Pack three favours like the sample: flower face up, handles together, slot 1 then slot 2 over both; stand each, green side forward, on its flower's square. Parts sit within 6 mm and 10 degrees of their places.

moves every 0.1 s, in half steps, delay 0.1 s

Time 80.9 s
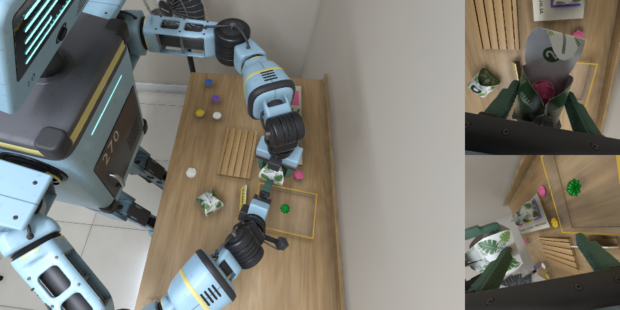C561 R517692320530557576479582447100e437656233 L525683336500600500593500462070e495627407

L499500498
hold
hold
R498502492
R494504481 L499500498500498500500
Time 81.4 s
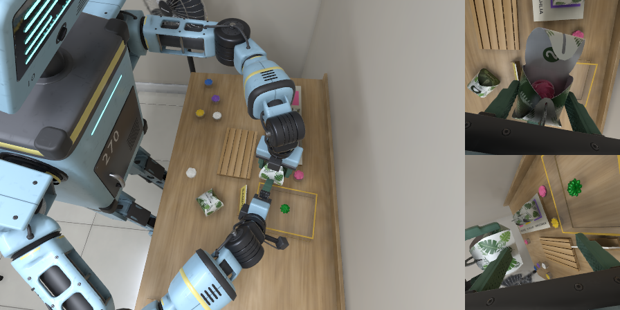C561 R517692321530557576479582447100e437656233 L525683336500600500593500462070e495627407

R488506464 L500500500500486500500
R484506450500502500500 L500500500500468500500
R482508443 L500500500500440500500
R482508445 L500500500500418500500
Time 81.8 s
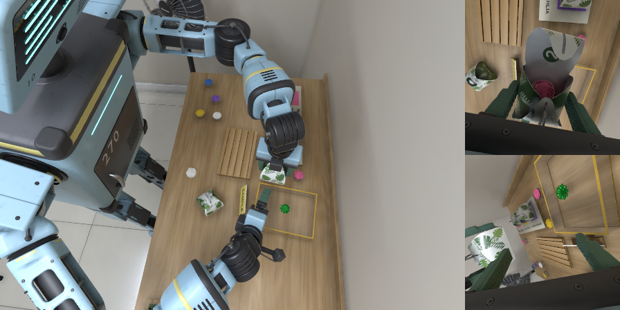C561 R514693312531557576479582447100e433656229 L525683335500600500598500479070e495627407

R487506458 L500500500500408500500
R491504473 L500500500500406500500
L501500502500404500500
L501500502501404502500
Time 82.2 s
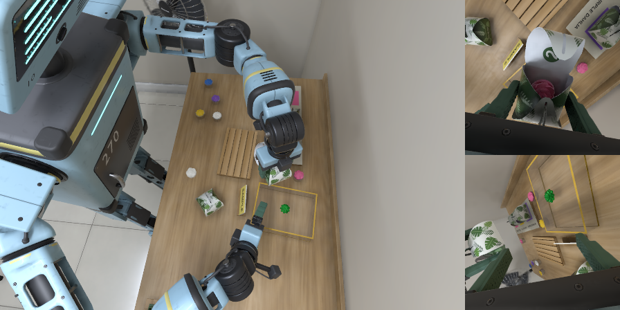C561 R511694304531557576479582447100e427656225 L525683335500600500589500546070e495627407

R502500499 L500500500501404502500
L500500500500404500500
L500498500500404500500
L500498500500404500500
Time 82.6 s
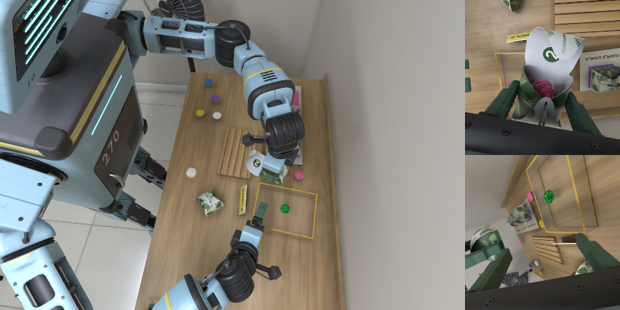C561 R512694304531557576479582447100e427656225 L525683336500600500536500593070e495628407

L500500500500404500500
L500502500500406500500
L500500500500404500500
L500500500501404502500e499496498
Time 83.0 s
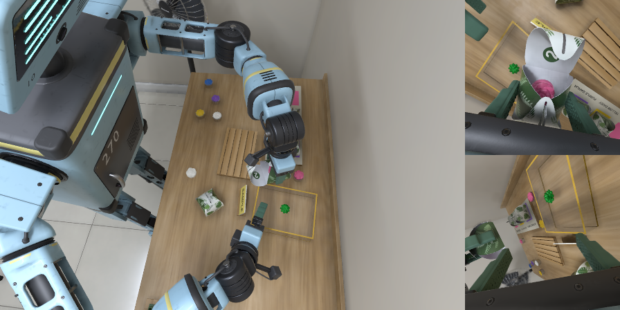C561 R512694304531557576479582447100e427656225 L525683336500600500466500594070e495629407

L500500500501406502500
L500500500500410500500
L500502500500430500500
L501500502500454500500
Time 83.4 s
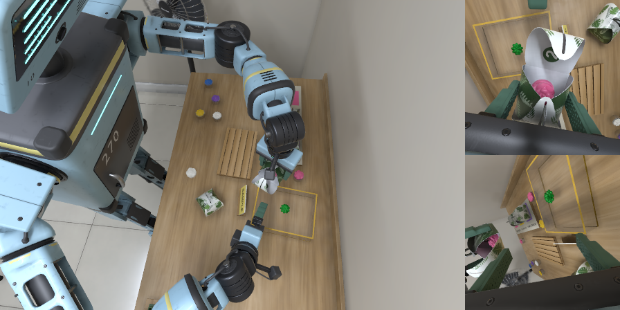C561 R512694304531557576479582447100e427655225 L525683336500600500414500552070e495628407

L500500500500476500500
L500500500
hold
hold
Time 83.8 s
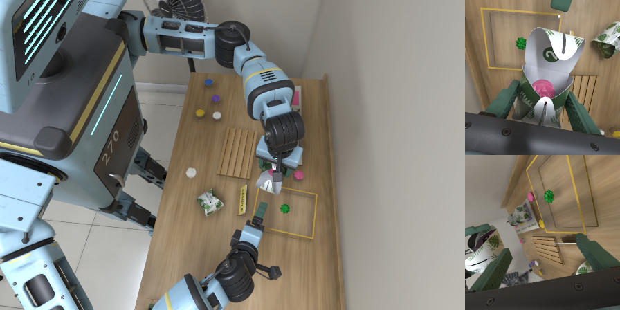C561 R512694304531557576479582447100e427656225 L525683336500600500407500538070e495629407

R502500512
R506498525e515494508
R511496541
R515496548
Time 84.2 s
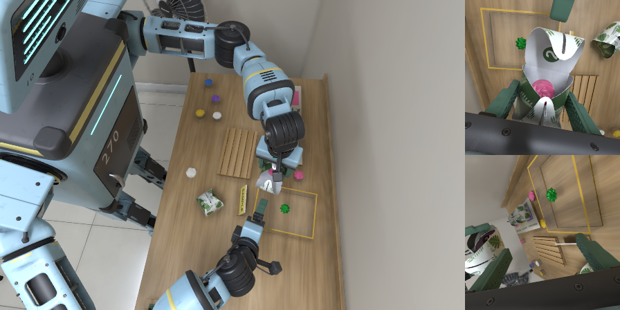C561 R513694307531557576479582447100e428655226 L525683336500600500408500538070e495629407

R516494550
R516490543
R514490531
R509492522
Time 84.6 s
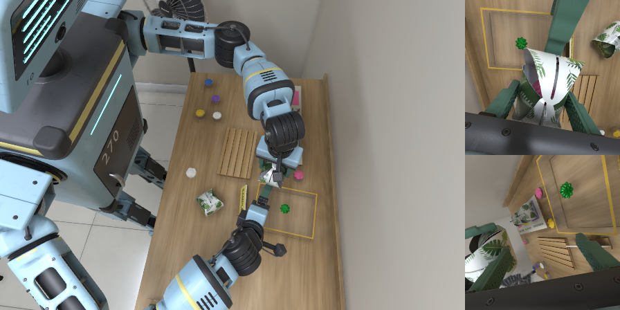C561 R516692317531557576479582447100e435655231 L525683336500600500408500538070e495629407

R505496515
R504500513
R503502510
hold
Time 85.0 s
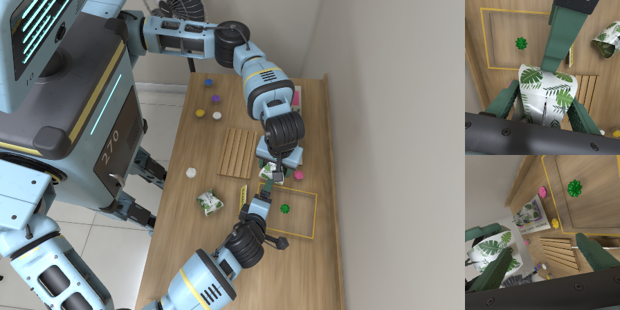C561 R517691321531557576479582447100e437655233 L525683336500600500408500538070e495629407

R501500502
hold
hold
hold
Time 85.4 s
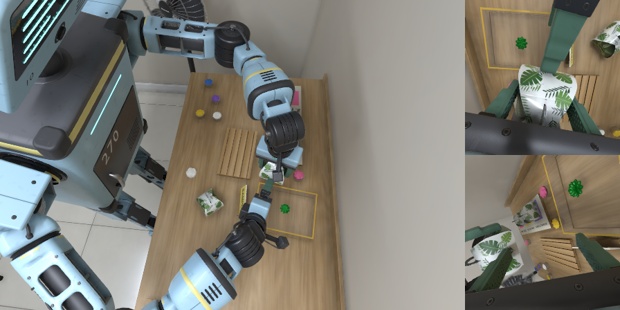C561 R517691321531557576479582447100e438656233 L525683336500600500408500538070e495629407

R496500489
R489498472 L501500502
R479496446 L505502517500498500500
R470494426 L510508537500496500500
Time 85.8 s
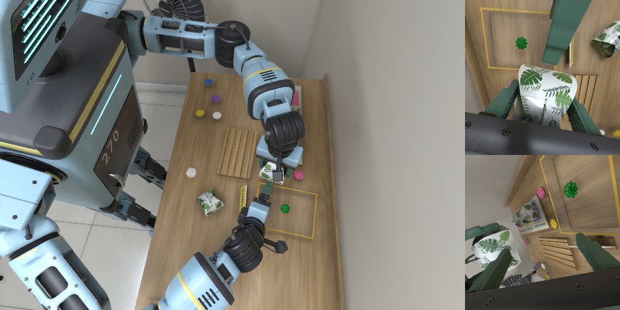C561 R516691317531557576479582447100e436655231 L525683336500600500408500538070e495629407

R468494414 L517514566500494500500
R466492412 L525518591500492500500
R466494412 L528520602500492500500
R466494414 L527522603500492500500
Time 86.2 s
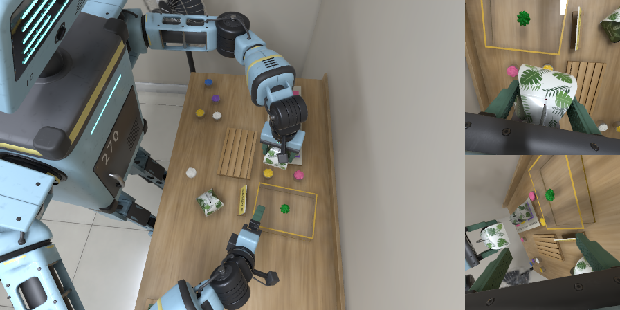C561 R509690298531557576479582447100e424653222 L529687352500600500406500533070e495630419

R466494414e448474468 L527524603500492500500
R468494420 L527522603500492500500
R477494440 L527520603501492502500
R486496463 L528520602501492502500
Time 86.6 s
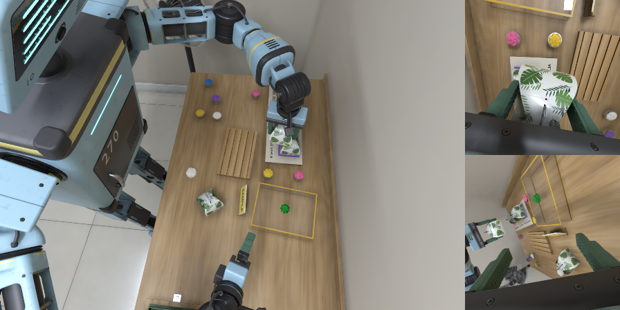C561 R502688280531557576479582447100e412648216 L535691374500600499404500528070e492632436

R494500481 L529522604502492499500
L528522602502492499500
R500500500 L526522601500492500500
L526522601500492500500
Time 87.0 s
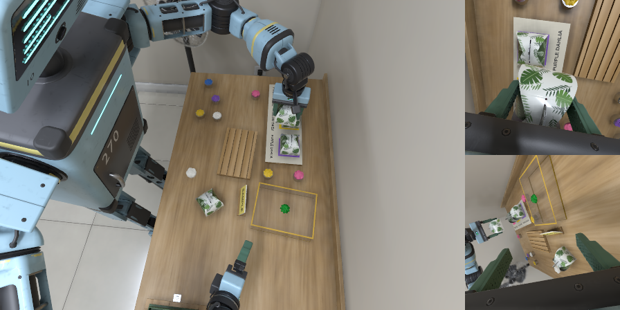C561 R500688277531557576479582447100e409647214 L541696397500600500402500522070e487634449

L528522602500492500500
L528522602500492500500
L527522603500490500500
L527524598499492498500e486500521
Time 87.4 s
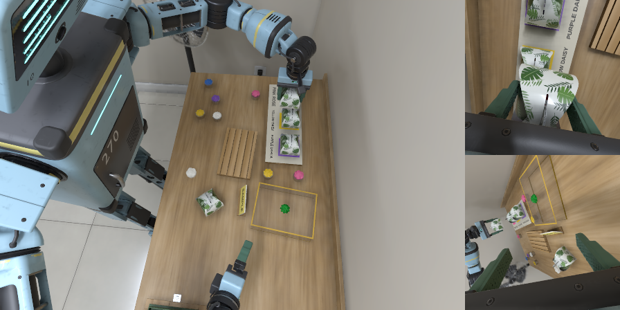C561 R500688277531557576479582447100e409647214 L547701419499600500401499516070e482635458

L524532587499494498500e492504513
L521544573500494500500
L515562552
L511566534502498499500
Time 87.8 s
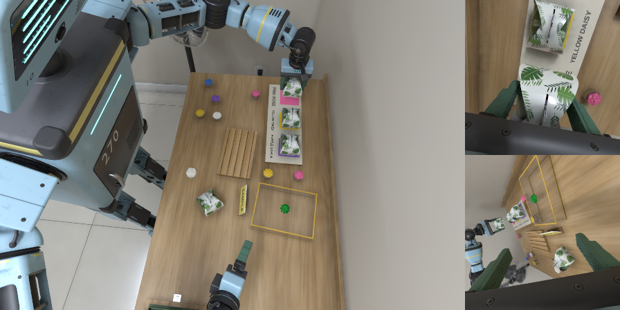C561 R500688277531557576479582447100e409647214 L552710437499600499401500511070e480637461

L506558519
L503540510
L501520504
hold
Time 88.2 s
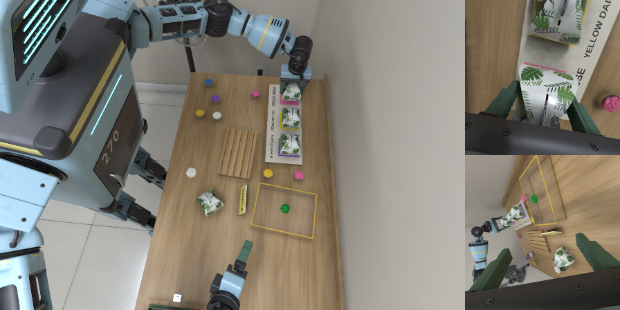C561 R500688277531557576479582447100e409647214 L553720441500600500401500511070e481643457

hold
hold
L501510504
L501522510
L501532510
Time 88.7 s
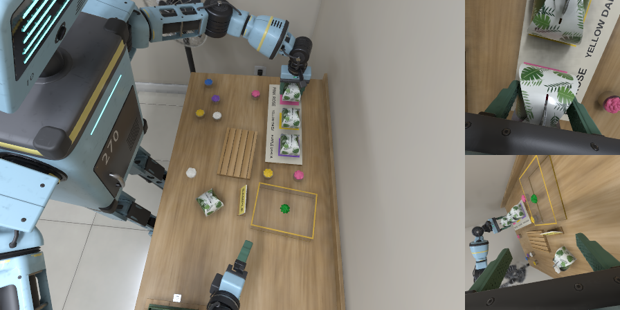C561 R500688277531557576479582447100e409647214 L553721442500600500401500510070e481643457

L503532510
L502526506
L501514502498498501516
L500506500
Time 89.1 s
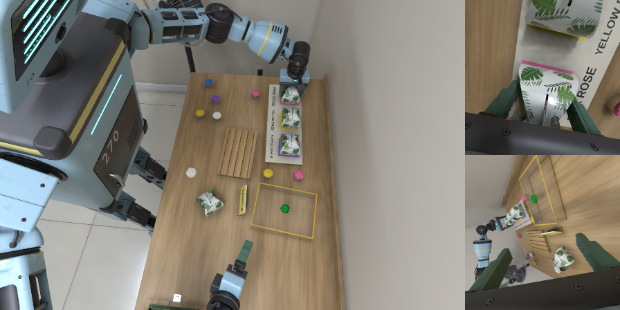C561 R500688277531557576479582447100e409647214 L553728444500600500401500511070e482647454

L500504500500500500500
hold
hold
hold
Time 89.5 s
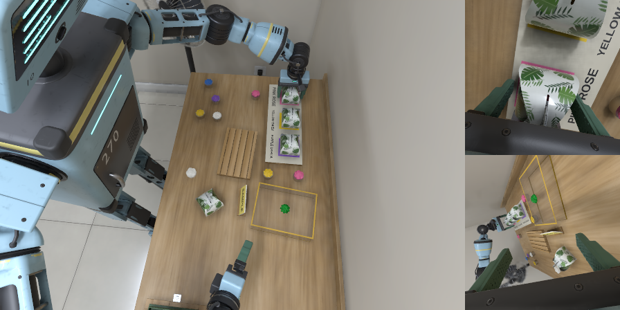C561 R500688277531557576479582447100e409647214 L554729444500600500401500510086e482647453

L500484500
L498464501
L499438503
L496420501
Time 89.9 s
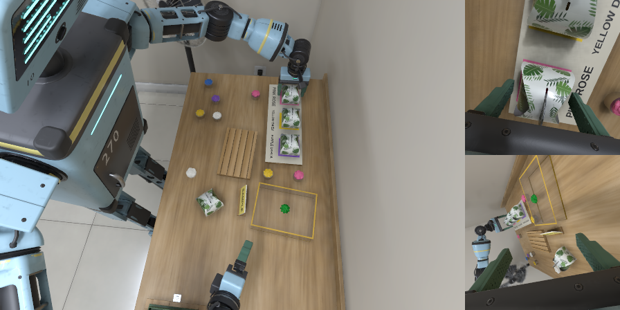C561 R500688277531557576479582447100e409647214 L553723444500600500401500510086e481645455

L485414505
L471422507500500500500
L451434509
L433446513
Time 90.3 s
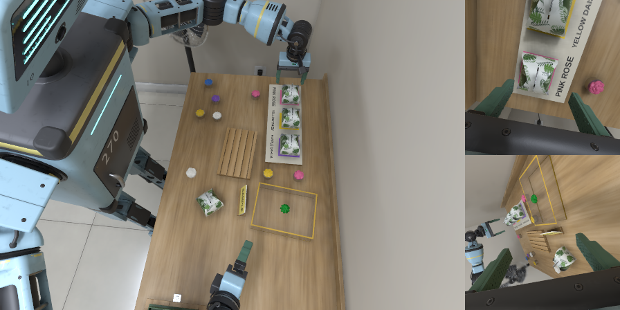C561 R500688277531557576479582447100e409647214 L549706444500600500400500510086e477637465

L421458515500500500500
L419464515
L436474510
L458484507
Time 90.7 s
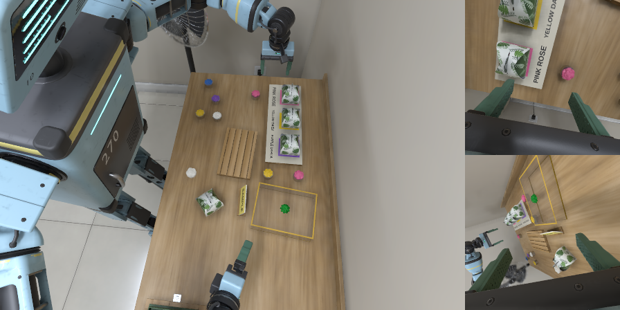C561 R500688277531557576479582447100e409647214 L533697448501600500400501510086e465632479

L480494502
hold
hold
hold
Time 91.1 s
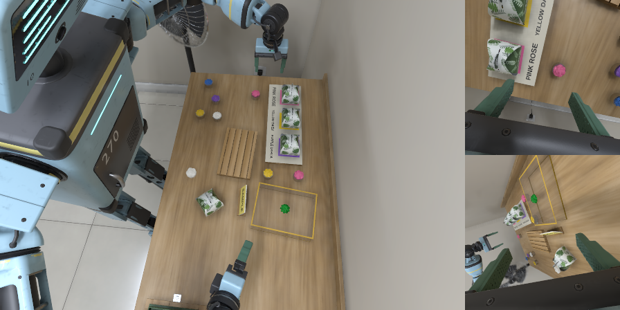C561 R500688277531557576479582447100e409647214 L529695448500600500400500510086e460630483

hold
hold
hold
hold
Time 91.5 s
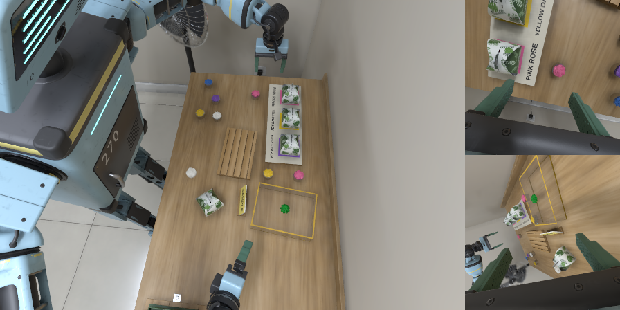C561 R500688277531557576479582447100e409647214 L529695448500600500400500510086e461630483

hold
hold
hold
hold
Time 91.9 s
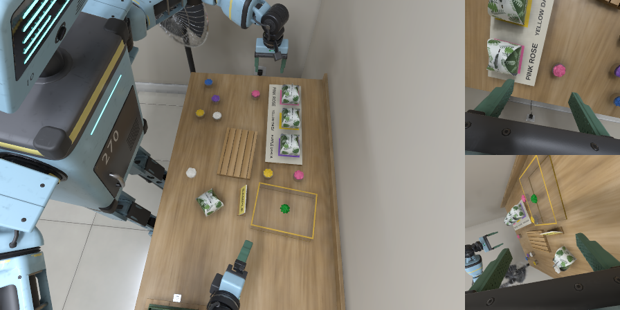C561 R500688277531557576479582447100e409647214 L529695448500600500400500510086e461630483

done
